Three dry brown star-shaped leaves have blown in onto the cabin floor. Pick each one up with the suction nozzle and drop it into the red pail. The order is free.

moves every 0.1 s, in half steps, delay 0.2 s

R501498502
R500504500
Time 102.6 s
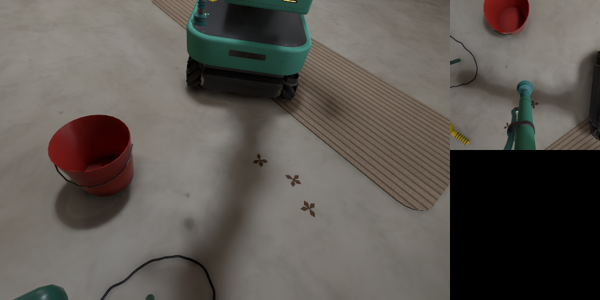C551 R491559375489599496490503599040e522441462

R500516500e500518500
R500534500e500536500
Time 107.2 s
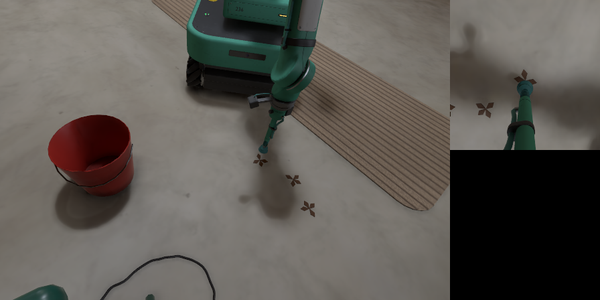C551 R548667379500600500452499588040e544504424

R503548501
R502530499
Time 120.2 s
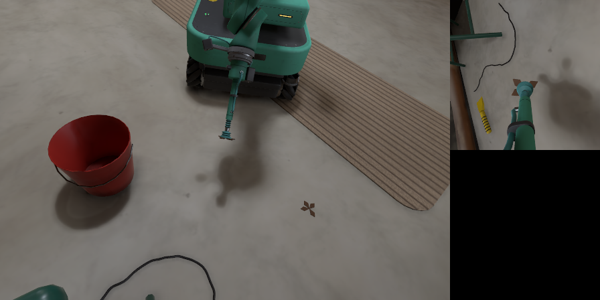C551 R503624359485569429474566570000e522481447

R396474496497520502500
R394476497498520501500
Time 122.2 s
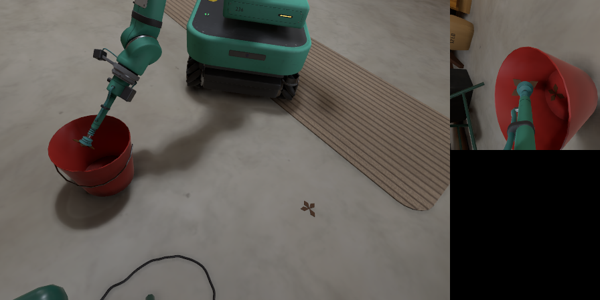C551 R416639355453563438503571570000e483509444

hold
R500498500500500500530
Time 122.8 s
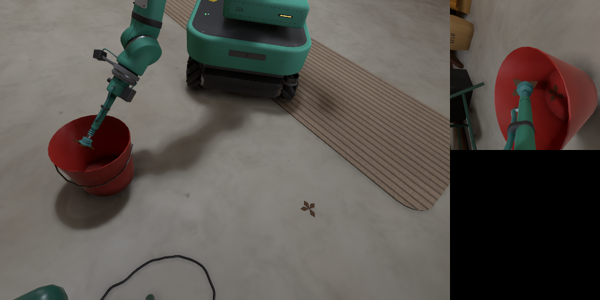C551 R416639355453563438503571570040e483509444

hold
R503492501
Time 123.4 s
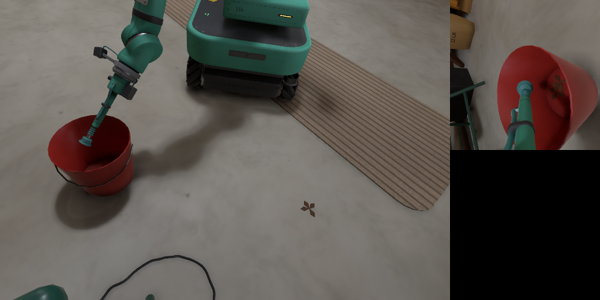C551 R420633355454563437501571570040e485505445

R586436489502488499500
R595452489503486498500
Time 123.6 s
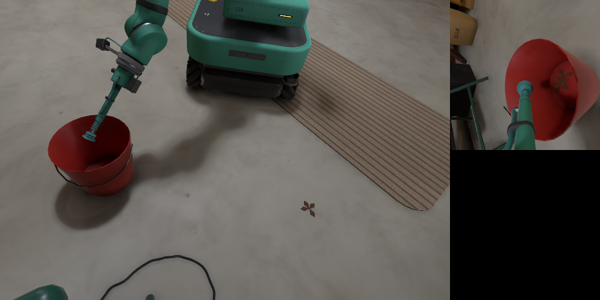C551 R428625354457563436499571571040e489497446

R603462486503486498500
R608472486502484499500
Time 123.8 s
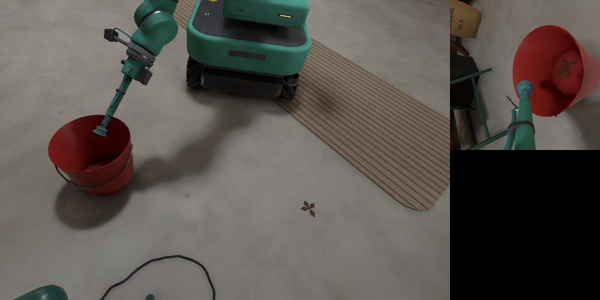C551 R436621353459564435496570571040e495491447

R610482487502482499500
R609488485501482497500
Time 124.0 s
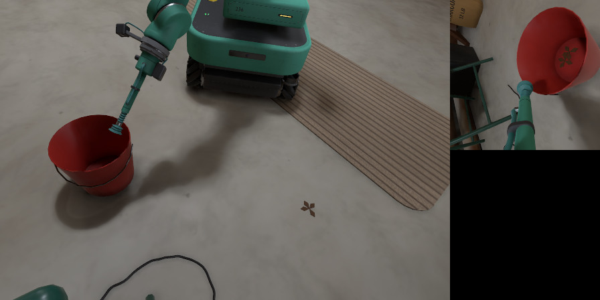C551 R448618352463565433493570571040e500487448

R609494485501482497500
R610502487502482499500
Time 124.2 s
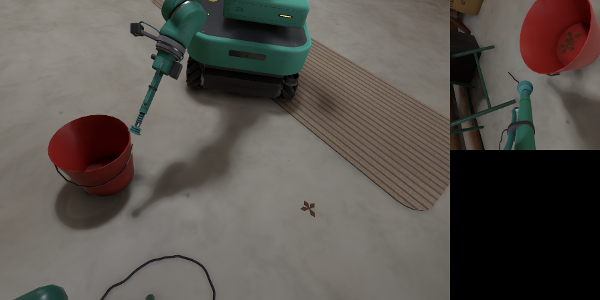C551 R460617350468565431488569571040e505485448

R610504487502482499500
R610508487502482499500
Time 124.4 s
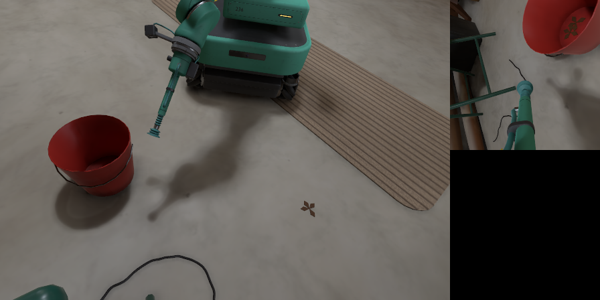C551 R472617349472566430484569571040e510483447

R608510486499482498500
R609514488501480497500
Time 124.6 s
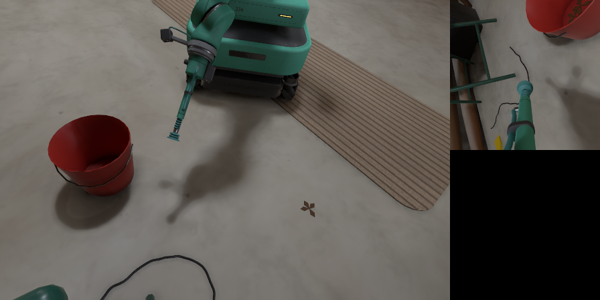C551 R484618347477566429479568570040e515483446

R609518488508480498500
R608520486514482496500
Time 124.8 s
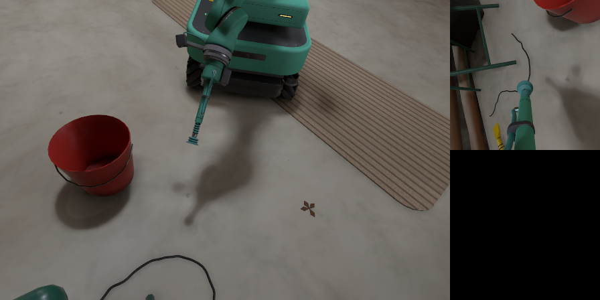C551 R496620346482567428475568569040e519484445

R607522484519482496500
R608524486523480496500
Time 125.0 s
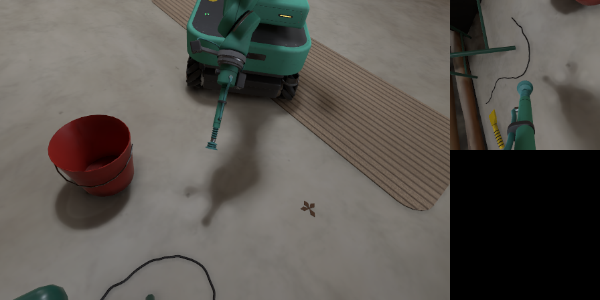C551 R508623345487570430471565570040e524484443

R608526486527480496500
R606528487530482496500
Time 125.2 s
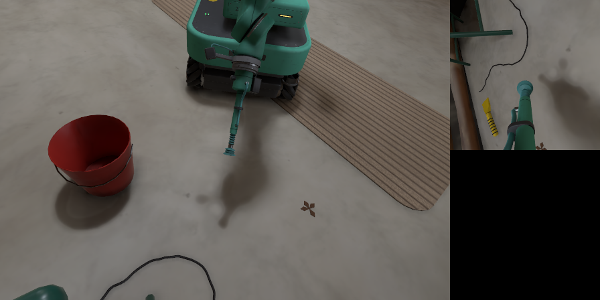C551 R519626343493576435466559573040e529484441

R604530488533482497500
R606532487534482499500
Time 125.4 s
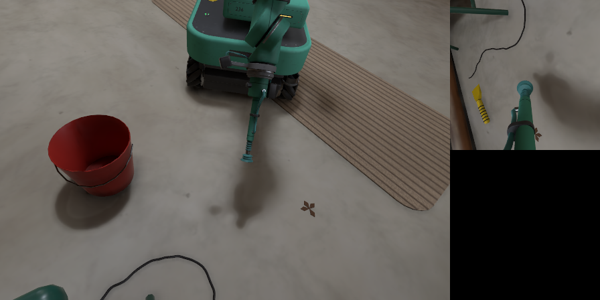C551 R531629342498583444462551577040e534486438

R609534488533482501500
R610536489533482501500
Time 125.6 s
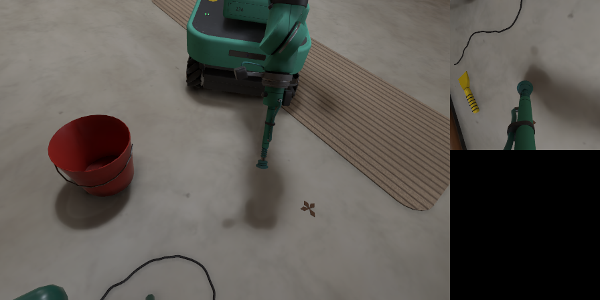C551 R545634340502591458456539581040e538489434

R598536489531484501500
R590538492526486501500
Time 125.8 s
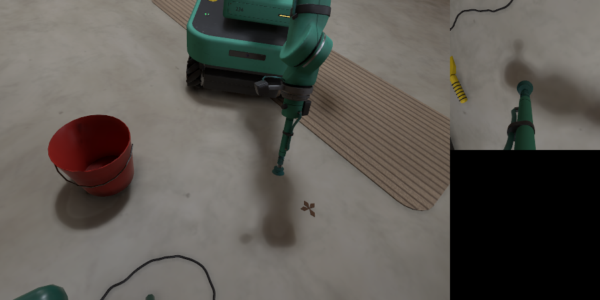C551 R553637339503594466451530582040e544494430

R583538491523486503500
R576540491520488502500
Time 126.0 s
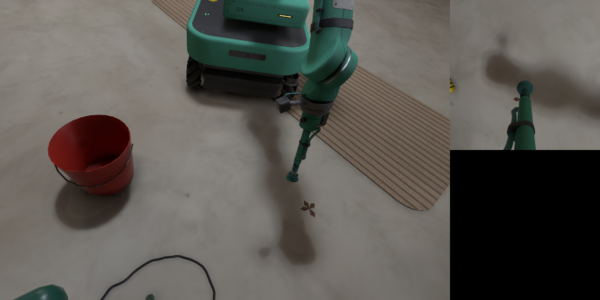C551 R566642338503598479445519581040e550501426

R569542492517488502500
R566546494513490502500
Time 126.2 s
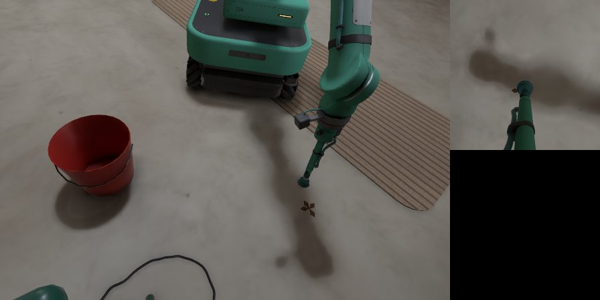C551 R572646337503599484442514581040e554510423

R554546494507492500500
R535538496
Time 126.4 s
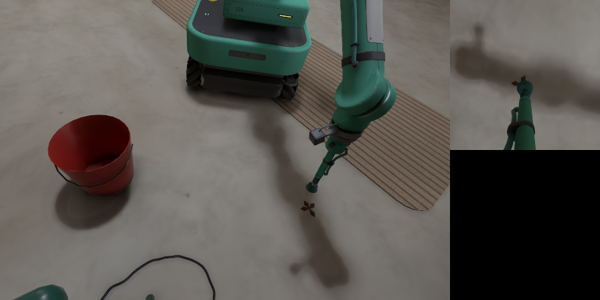C551 R579651336502600490439509579040e559519420

R517524497499498498500
R506510499
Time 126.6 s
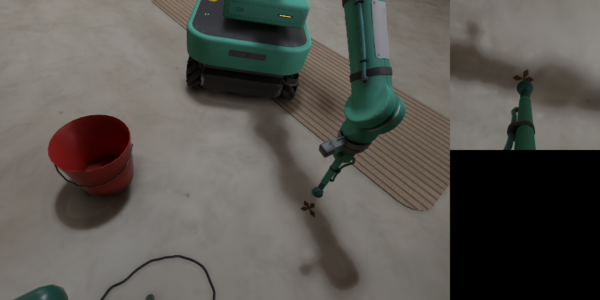C551 R583656336502600492438507578040e561526420

hold
hold
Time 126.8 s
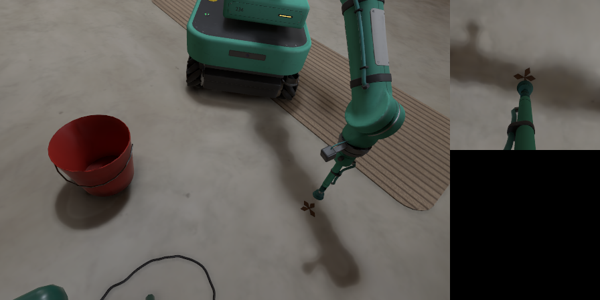C551 R584657336502600492437508578040e561527419

R500534496500500500500
R499570491
